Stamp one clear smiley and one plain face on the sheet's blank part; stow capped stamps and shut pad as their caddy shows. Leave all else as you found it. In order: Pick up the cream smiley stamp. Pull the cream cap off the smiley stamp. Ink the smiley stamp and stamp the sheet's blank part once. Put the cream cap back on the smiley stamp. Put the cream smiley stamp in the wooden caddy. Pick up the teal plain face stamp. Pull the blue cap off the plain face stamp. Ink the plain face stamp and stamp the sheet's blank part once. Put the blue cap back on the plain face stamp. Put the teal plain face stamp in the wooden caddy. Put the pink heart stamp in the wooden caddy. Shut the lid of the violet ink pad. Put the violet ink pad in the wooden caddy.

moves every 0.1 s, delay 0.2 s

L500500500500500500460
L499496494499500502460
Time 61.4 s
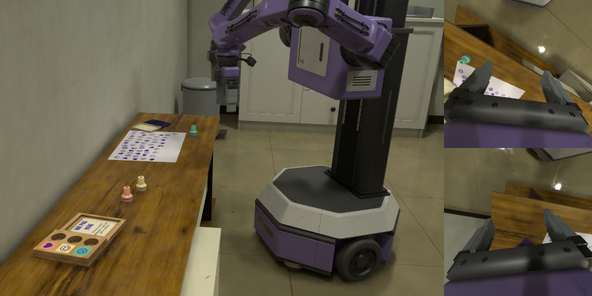C519 R501584677500600500532500405094e554467658 L508586595500600500532500405094e554504531

L498489486499501505460
L496479473497502510500
L495470462496503514500
L494463454495504517500
L493459451495504519468
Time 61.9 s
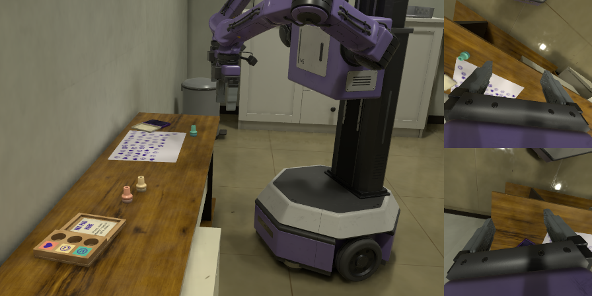C519 R501584677500600500532500405094e554467658 L507584592495600499531500405094e557502529

L493458449494504519500
L493458448494504520500
L494459450494504519500
L494462453495503518500
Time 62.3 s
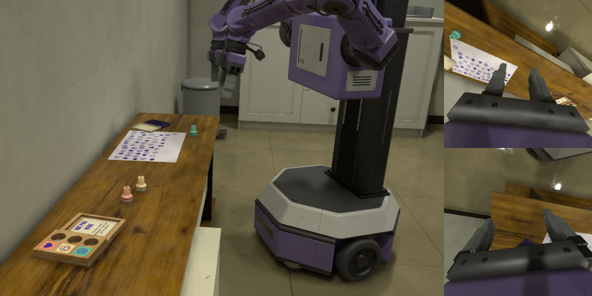C519 R501584677500600500532500405094e554467658 L505572577476597495527501404044e571495518

L495468462495503514500
L496476472496502511500
L497485483
L499492491
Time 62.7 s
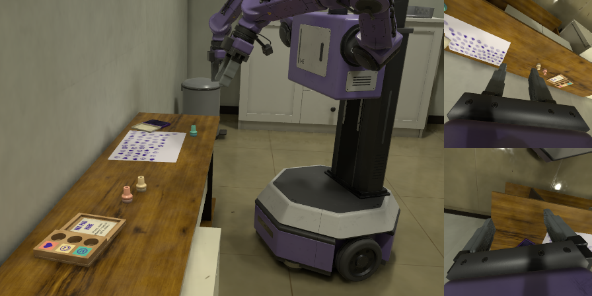C519 R501584677500600500532500405094e554467658 L503559561456590491523501403044e587494510

hold
hold
hold
hold
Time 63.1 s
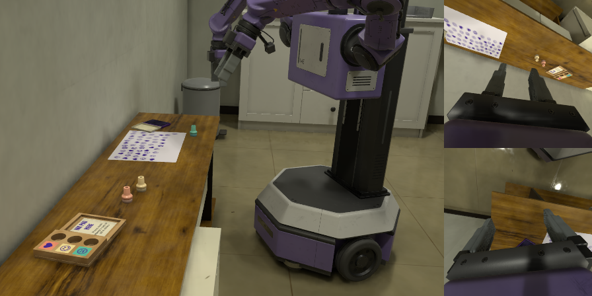C519 R501584677500600500532500405094e554467658 L503556557451587489522500402044e591495508

L499500500500500501500
L496499500501499502500
L492498500504498505500
L485496500507497509500
L479493500510495513500e502517489
